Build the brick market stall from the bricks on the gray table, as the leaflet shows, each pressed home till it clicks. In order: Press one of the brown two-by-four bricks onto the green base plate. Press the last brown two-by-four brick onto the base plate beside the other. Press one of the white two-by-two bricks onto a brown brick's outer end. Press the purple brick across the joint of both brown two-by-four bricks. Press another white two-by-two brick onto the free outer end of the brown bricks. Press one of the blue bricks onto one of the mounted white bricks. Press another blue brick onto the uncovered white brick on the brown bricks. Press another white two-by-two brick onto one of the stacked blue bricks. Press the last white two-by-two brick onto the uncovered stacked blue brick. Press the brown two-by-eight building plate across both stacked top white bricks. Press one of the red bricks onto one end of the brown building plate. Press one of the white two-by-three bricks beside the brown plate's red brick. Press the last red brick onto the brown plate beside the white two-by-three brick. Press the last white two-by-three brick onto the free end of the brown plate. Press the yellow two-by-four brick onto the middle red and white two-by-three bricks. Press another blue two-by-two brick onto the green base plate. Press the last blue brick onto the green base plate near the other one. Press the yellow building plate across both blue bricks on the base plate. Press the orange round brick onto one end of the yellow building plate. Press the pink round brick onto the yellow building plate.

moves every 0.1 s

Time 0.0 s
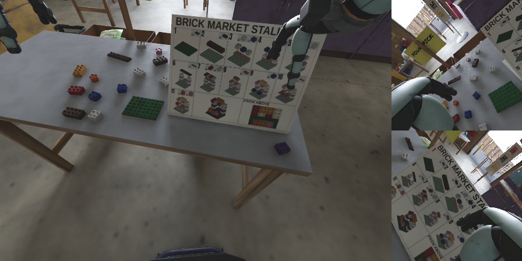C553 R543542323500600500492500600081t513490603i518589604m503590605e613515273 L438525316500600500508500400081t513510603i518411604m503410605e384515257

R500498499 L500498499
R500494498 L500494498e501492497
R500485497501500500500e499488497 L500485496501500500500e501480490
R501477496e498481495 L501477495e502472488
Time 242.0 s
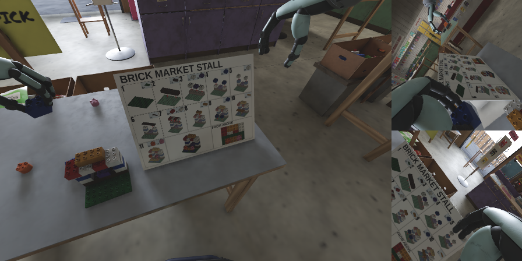C549 R541535334500600500450500587052t513507604i518571605m503571605e607536289 L426550304505598518413513453026t512480604i518442605m503442605e369551238

L499542461500508499500e498546469
L500546466500506499500e504549471
L502549471500504500500e509549471
L503551477e513548471
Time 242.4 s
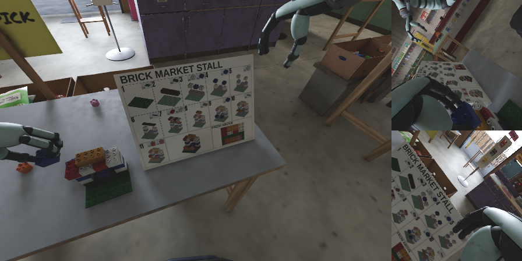C549 R541535334500600500450500587052t513507604i518571605m503571605e607536289 L426568291508598519409515461026t512480604i518442605m503442605e371573224

L504552481500501500500e519547472
L506552486e523546473
L507552491t504474491i499517494e527542476
L507547495500500501500e528536481
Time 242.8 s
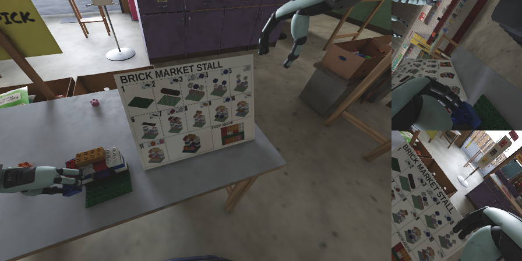C549 R541535334500600500450500587052t513507604i518571605m503571605e607536290 L428592284509598519409516462026t513480604i518442605m503442605e381594212

L507540498e526529486
L505531501e521522492
L504521502e515515496
L503510500500500500500e507507499
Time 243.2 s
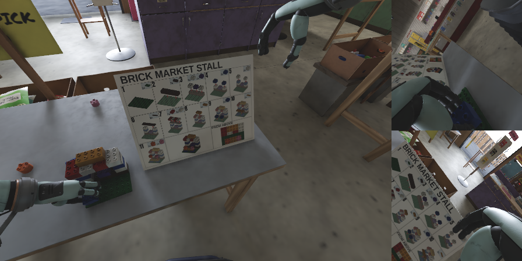C549 R541536335500600500450500587052t513507604i518571605m503571605e606536290 L430610285508598519409515462026t514481604i517442605m503442605e391605207

hold
hold
hold
L499501500502501500500
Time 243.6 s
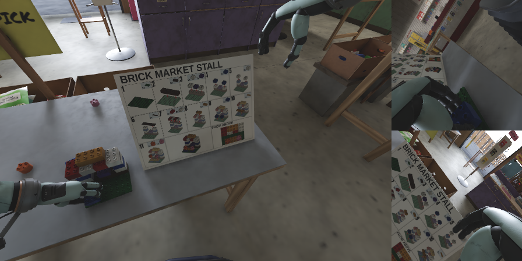C549 R541535334500600500450500587052t513507604i518571605m503571605e606536290 L430611285508598520409515462026t514481604i517442605m503442605e391605207

L498503501502502500500
L498503500501502500500
L499502499
L500502499t501473491
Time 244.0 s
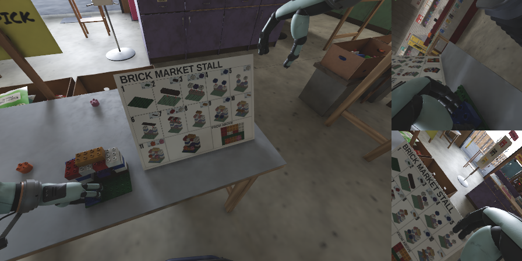C549 R541535334500600500450500587052t513507604i518571605m503571605e606536290 L430612285509597521408516465026t514481604i517442605m503442605e393606206

L501502500
hold
L501499501
L501499502
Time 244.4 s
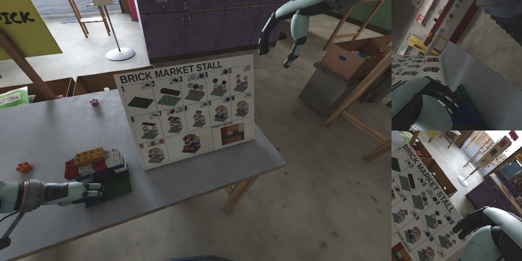C549 R541535334500600500450500587052t513507604i518571605m503571605e606536290 L430613286509597521408516464026t513481604i517443605m503442605e393606207

L501499502499500501500
L502499502495501503500
L502499503490501504500
L502499504487500505500
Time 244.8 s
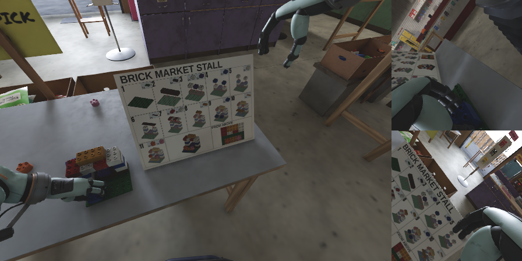C549 R541535334500600500450500587052t513507604i518571605m503571605e606536290 L431614287504599510407508464026t513481604i517443605m503442605e389603212

L502500504488500505500
L501502502493500503500
L500505499
L500507499e507508499
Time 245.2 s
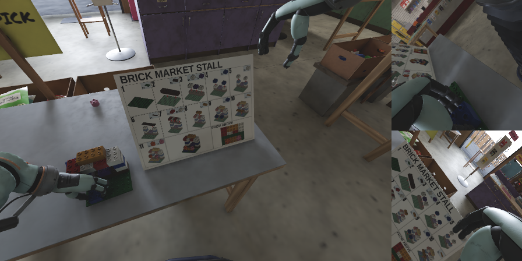C549 R541535334500600500450500587052t513507604i518571605m503571605e606536290 L431615287500600501407501463026t513481604i517443605m503442605e384598218

L500508499e508509499
L500507499
hold
hold
L499501499t501486497i500509498m500504499
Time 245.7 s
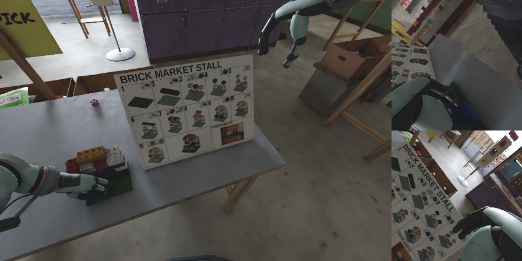C549 R541535335500600500450500587052t513507604i518571605m503571605e606536290 L431615288500600501407501463026t513481604i517443605m503443605e385599218

L499497499t500499500i500500501m500500501
L500497499t500501500i500499500m500499500
Lt500501500
L500497498t500501499i500499499m500498499
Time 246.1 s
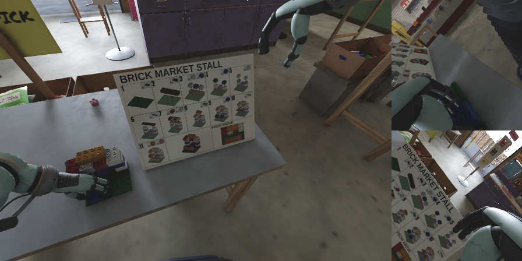C549 R541535334500600500450500587052t513507604i518571605m503571605e606536289 L431614287501600501407501463030t513483605i517441605m503441605e384598218

L500496497t500502500i500498500m500498500
L500491486t500508500i500491500m500492500
L497486474t500510500i500488500m500489500e493491481
L486478467499501500500t500507500i500490500e489483472
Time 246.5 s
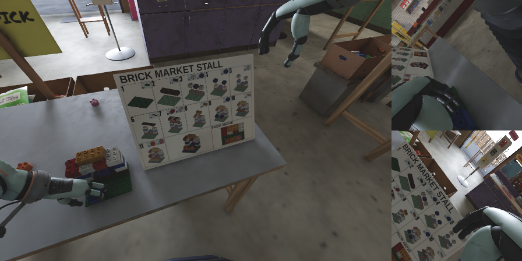C549 R541535334500600500450500587052t513507604i518571605m503571605e606536289 L430611281500600502407501463044t513490604i517433605m503433605e382596213

L474472467i500496500e485475468
L460472481e485472476
L450475499499499500500e485474491
L447479514499497500500
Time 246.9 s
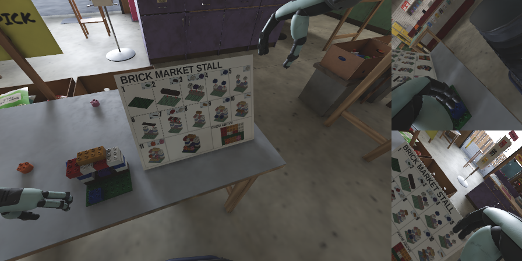C549 R541535335500600500450500587052t513507604i518571605m503571605e606536290 L414600274501600501407501463052t513493604i517429605m503429605e376585203

L449484525500495501500
L458493537500490501500
L468503546500485501500e498501535
L478513550500485501500e504511540
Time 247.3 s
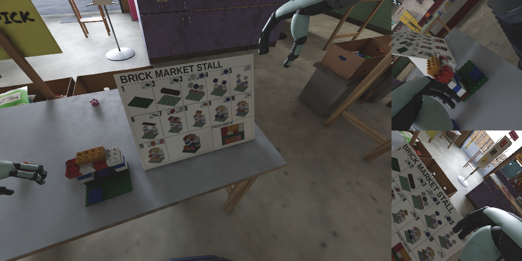C549 R541535334500600500450500587052t513507604i518571605m503571605e607536290 L396597286501600500412501453052t513493604i517429605m503429605e373580212

L488520551500487501500e509515541
L503521544501491501500e512518537
L517519534502495502500
L523514522
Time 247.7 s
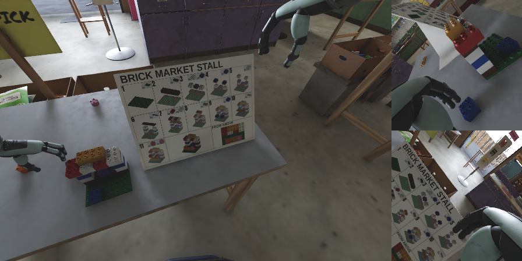C549 R541535334500600500450500587052t513507604i518571605m503571605e607536289 L395607308500600499421500439052t513493604i517429605m503429605e377586227

L521508513
L513504505501499500500
hold
hold
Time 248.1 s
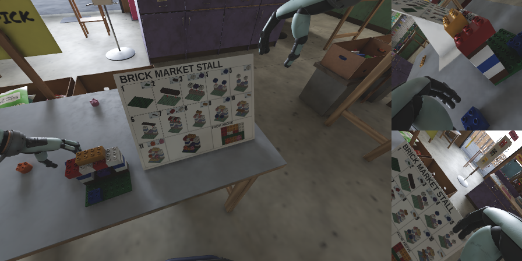C549 R541535334500600500450500587052t513507604i518571605m503571605e607536289 L400609312500600500421500438052t513493604i517429605m503429605e379589231

hold
L500507500t500494500i500505500m500505500
L501515500
L501514500t500494500i500505500m500505500
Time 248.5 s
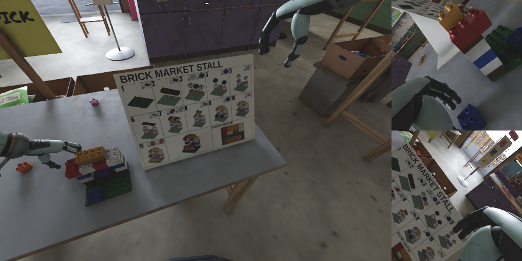C549 R541535334500600500450500587052t513507604i518571605m503571605e607536289 L400612312500600500421500438047t513490604i517431605m503431605e380591230

L501509500t500495500i500505500m500505500
Li500505500m500505500
Lt500496500i500505500m500505500
Lt500496500i500505500m500505500
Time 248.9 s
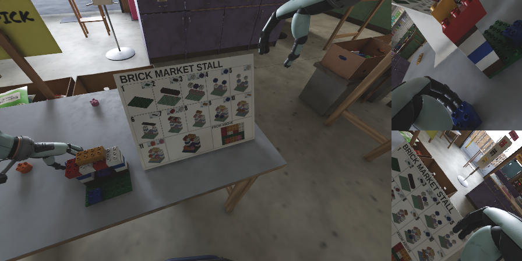C549 R541535334500600500450500587052t513507604i518571605m503571605e607536289 L400616312500600500421500438034t513484604i517438605m503438605e381593230

L500499499t500496500i500505500m500505500
Lt500496500i500505500m500505500
Lt500496499i500502499m500501499
Lt501486497i500508498m501504499
Lt502476493i500514496m501507498
Lt502473491i500516495m500508497
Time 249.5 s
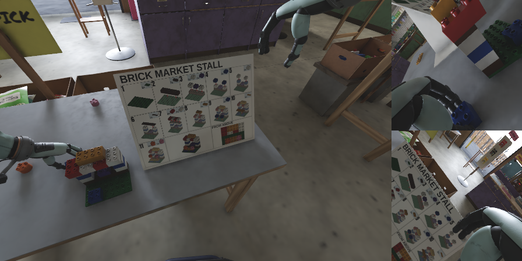C549 R541535334500600500450500587052t513507604i518571605m503571605e607536289 L400616312500600500421500438027t513481604i518442605m504442605e381593230

Lt502473491i499518495m500510497
L501498499i499518494
hold
L501498499
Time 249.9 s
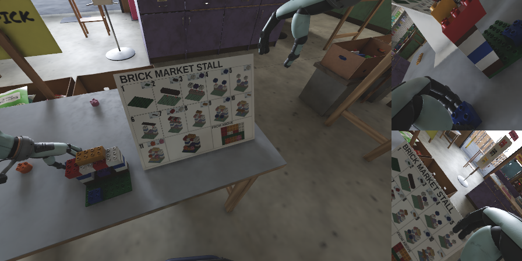C549 R541535334500600500450500587052t513507604i518571605m503571605e607536289 L400616312500600500421500438026t513481604i517443605m503442605e381593230

hold
hold
L502485501e499495507
L503469503e494486511
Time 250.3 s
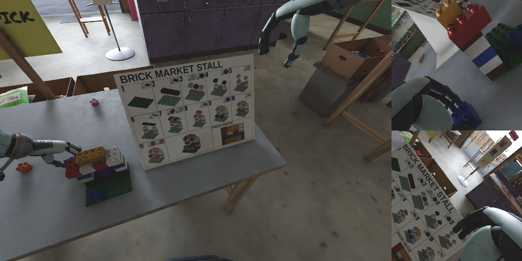C549 R541535334500600500450500587052t513507604i518571605m503571605e607536289 L401612313500600500421500438026t513481604i518443605m503442605e381592231

L507456505500501500500e489476516
L511449506500502500500e487470520
L515445508500504501500e489466524
L519444509500505501500e493464528
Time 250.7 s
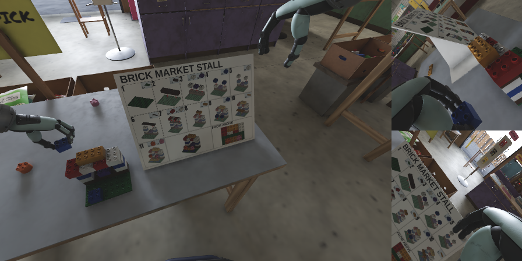C549 R541535334500600500450500587052t513507604i518571605m503571605e607536289 L406589316498600500419499442026t513481604i518443605m503442605e376579239

L523445509501505501500e498465530
L527447509501506501500e502467531
L532450509501506501500e506468533
L536453508501506501500e511470535
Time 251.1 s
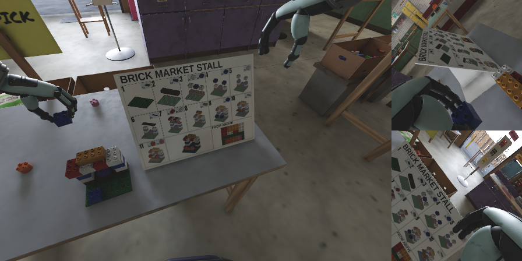C549 R541535334500600500450500587052t513507604i518571605m503571605e607536289 L419567321496600501414497449026t513481604i518443605m503442605e375563252

L541458506501506502500e515473535
L546464502501505503500e518477533
L551478495502501503500
L553493487502497503500
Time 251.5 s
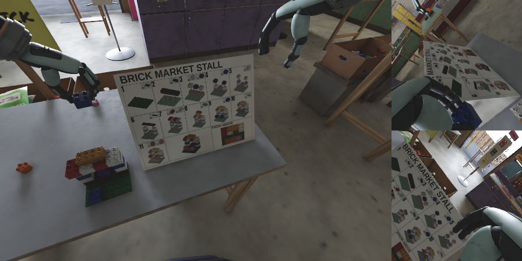C549 R541535334500600500450500587052t513507604i518571605m503571605e606536289 L439555321490599503412493452026t513481604i518443605m503442605e382552266

L546513477502496503500
L536529470502496503500
L525539466501499503500e500524496
L516544465501503503500e498531491
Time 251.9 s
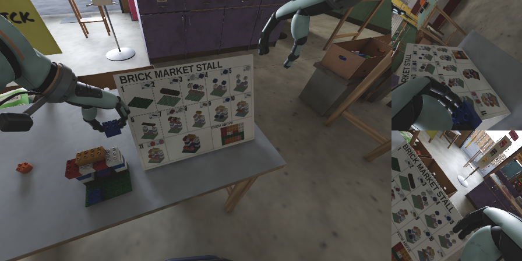C549 R541535334500600500450500587052t513507604i518571605m503571605e606536289 L453566310484599504415489449026t513481604i518443605m503442605e383555267

L507547467501506503500e495534484
L500550469500507502500e493538477
L494551474500507502500e494542470
L490551480500507502500e496543465
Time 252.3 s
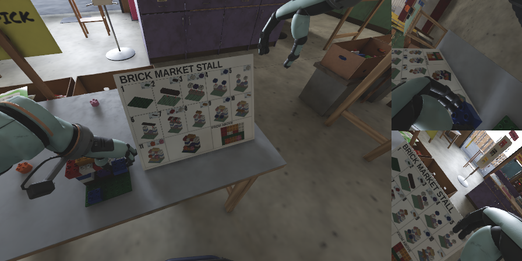C549 R541535334500600500450500587052t513507604i518571605m503571605e606536289 L453589298481598508411486457026t513481604i518443605m503442605e381572257

L487546486500505501500e498538464
L487540491500503501500
L489532495
L492523497
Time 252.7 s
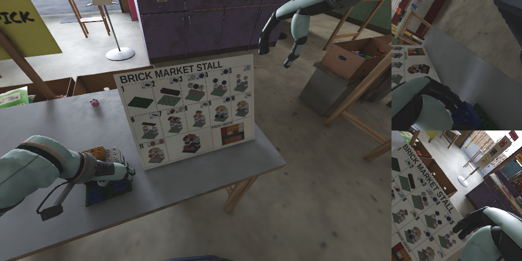C549 R541535334500600500450500587052t513507604i518571605m503571605e607536289 L448609293480598509409485462026t513481604i518443605m503442605e380586242

L496511498
hold
hold
L500502499501501500500
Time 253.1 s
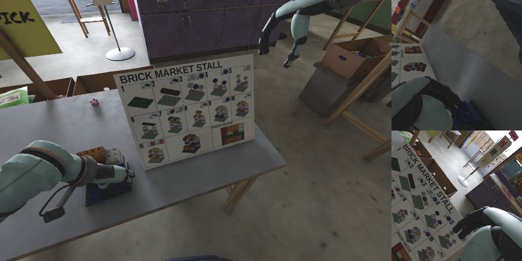C549 R541535334500600500450500587052t513507604i518571605m503571605e606536289 L447611293480598509409485462026t513481604i518443605m503442605e380587239

L500505498501502500500
L500505497
L500502498
L499500500
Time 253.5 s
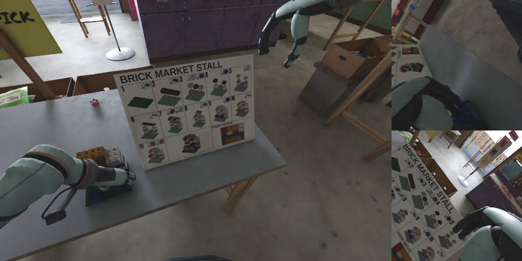C549 R541535334500600500450500587052t513507604i518571605m503571605e606536289 L447613293480598510408485463026t513481604i518443605m503442605e381589238

L498500500e502504499
L497499500
L497498500500500499500t504473490m500510496
L497499501498499494500
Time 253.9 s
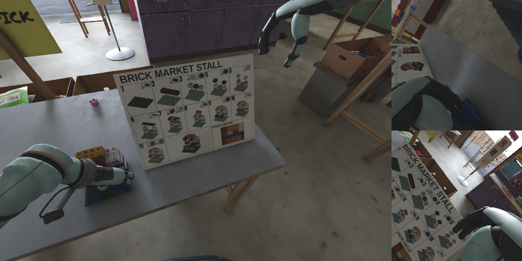C549 R541535334500600500450500587052t513507604i518571605m503571605e606536289 L446613293482598509408487463026t514481604i518443605m503442605e381590236

L496499501495499489500
L496499501495499487500
L496500501495499488500
L498503500497500493500
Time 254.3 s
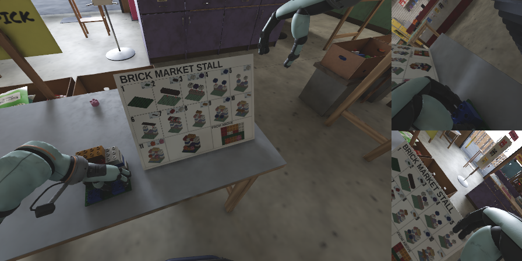C549 R541535334500600500450500587052t513507604i518571605m503571605e606536289 L445614294500600501407501463026t515481604i518443605m503443605e381591231

L499505500t501473491
L500507499
L500509499
L499507499
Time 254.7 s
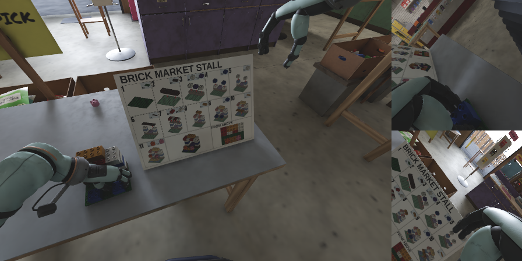C549 R541535335500600500450500587052t513507604i518571605m503571605e606536290 L444615294501600502407501463026t513481604i517443605m503443605e381593231

hold
hold
L499501499t501486497i500509498m500504499e503504500
L499497499t500499500i500500501m500500501
L500497499t500501500i500499500m500499500
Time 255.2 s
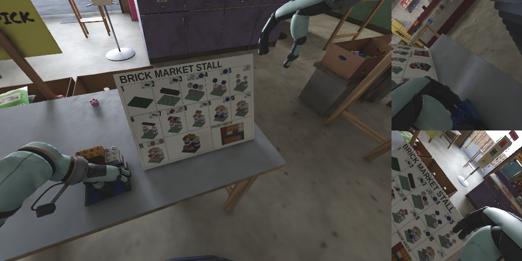C549 R541535335500600500450500587052t513507604i518571605m503571605e606536290 L444614294501600501407501463028t513482604i518442605m503442605e381593231

L500498499500500500500t500501500
L500497499t500502499i500499499m500498499
L500496499t500502500i500498500m500498500
L500492499t500508500i500491500m500492500
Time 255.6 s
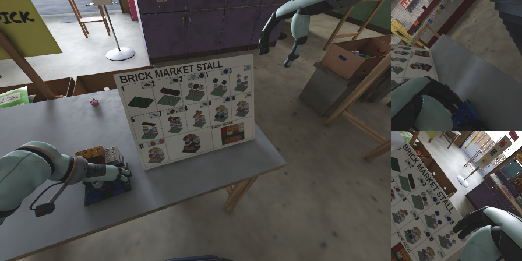C549 R541535334500600500450500587052t513507604i518571605m503571605e606536289 L444614294501600501407501463032t513484604i518440605m503440605e381592231

L500488499t500510500i500488500m500489500
L501486499t500507500i500491500
L501486499i500496500m501495500
L500490499
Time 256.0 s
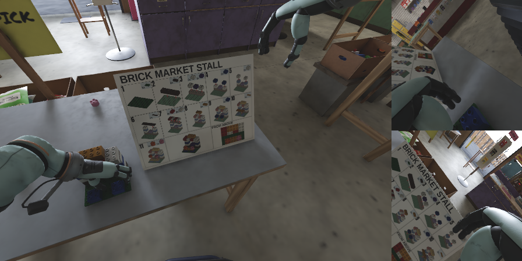C549 R541535334500600500450500587052t513507604i518571605m503571605e606536289 L445609294500600501407501463051t513493604i518429605m503429605e379588233

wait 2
Lt499500500
hold
Lt500501501i500497501m500504499
Lt500507501i498491501m500518492
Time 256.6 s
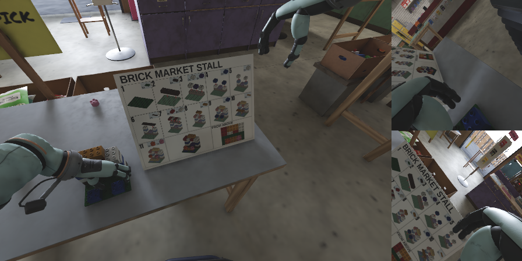C549 R541535334500600500450500587052t513507604i518571605m503571605e606536289 L445608294501600501407501463053t513494605i518427606m504431604e379588233

Lt500513500i496486500m501529477
Lt500514499i496487498m501528464
Lt500510498i497492498m503516471
Lm501505482
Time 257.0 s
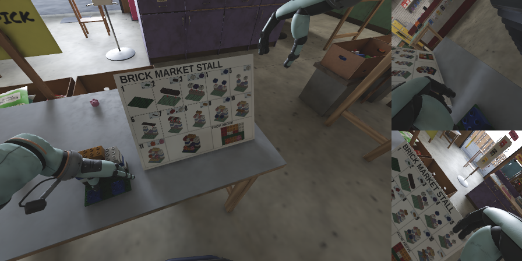C549 R541535334500600500450500587052t513507604i518571605m503571605e606536289 L445608294501600501407501463058t513508604i513412604m505462571e379588233

hold
Lm500500496
L500497499t500498501i500502501
L499485500t500493501i500508501
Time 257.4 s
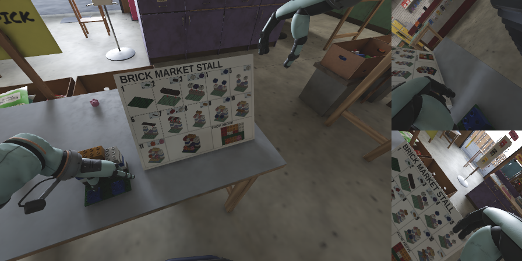C549 R541535334500600500450500587052t513507604i518571605m503571605e606536289 L444607294501600501407501463059t513509604i513413604m505463563e379588233

L498471502500499500500t500490498i500511496e494483512
L499458504500497500500t500489494i500512491e492474518
L501449506500495500500i500511487e491465523
L503445510500492500500i500503494e494460528
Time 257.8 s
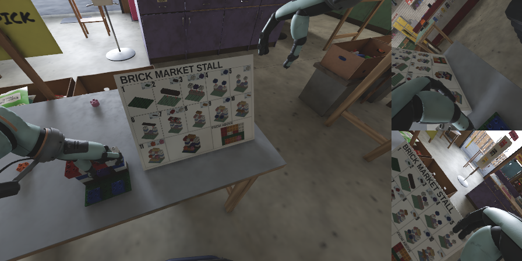C549 R541535334500600500450500587052t513507604i518571605m503571605e607536289 L444588297500600501410501457033t516492604i513430594m505463563e375576241

L505445515500489500500t497502492i500502495e498458530
L508446520500486500500e503458532
L510448525500484500500t499502490e509460534
L511451530500481500500t499498493e514463535
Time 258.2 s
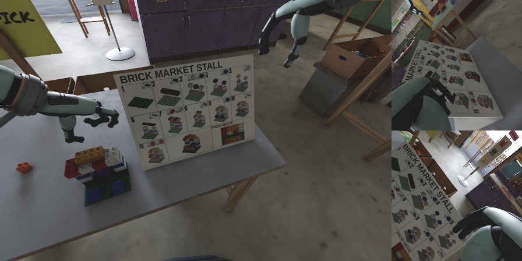C549 R541535334500600500450500587052t513507604i518571605m503571605e606536289 L448564307499600500422499438034t513494595i513431591m505463563e375556254

L512455534500479500500t500498498i500502500e519467536
L512459539500479500500t500494501i501507499m500500498
L511462542500478500500t500498498i499500500m500501500
L509466543501478500500i500498500m500500501
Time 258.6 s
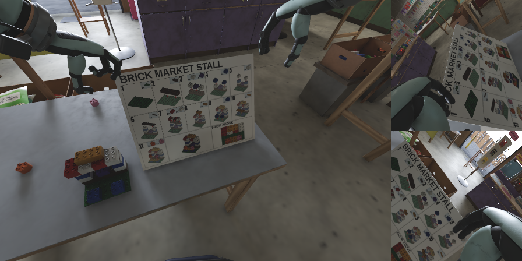C549 R541535334500600500450500587052t513507604i518571605m503571605e606536289 L452546325499600498446498416028t513489593i513433591m505464562e385540269

L507470543501480500500m500500501
L506476538501483500500
L504483530501486501500
L501491516501492501500
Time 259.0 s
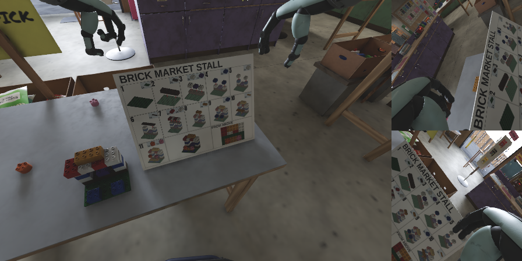C549 R541535334500600500450500587052t513507604i518571605m503571605e606535289 L454537340499600497468497405030t513490591i513431591m505463563e396530279

hold
L500500499
L500500499
hold
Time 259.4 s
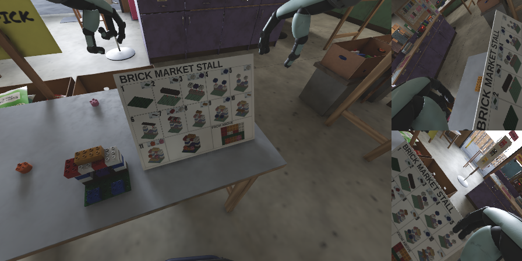C549 R541535334500600500450500587052t513507604i518571605m503571605e607535289 L454537340499600498469498405030t513490591i513431591m505463563e397530280

B506504495
B516512486
B527519477
B536525470
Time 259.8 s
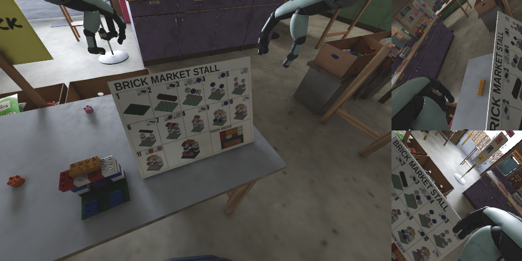C549 R541535335500600500450500587052t513507604i518571605m503571605e606536290 L453537341498600498469498405030t513490591i513431591m505463563e397531278

B544530464
B548532460
B549532459
B547531461
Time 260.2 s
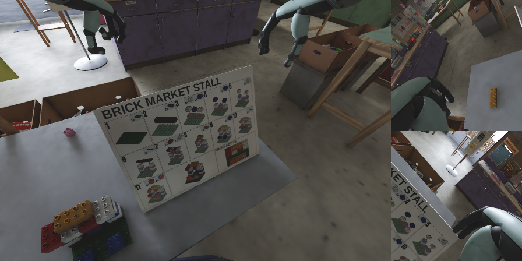C549 R541535334500600500450500587052t513507604i518571605m503571605e608536288 L454537341499600498469498405030t513490591i513431591m505463563e399530275

B542529465
B535524471
B525517479
B514510488
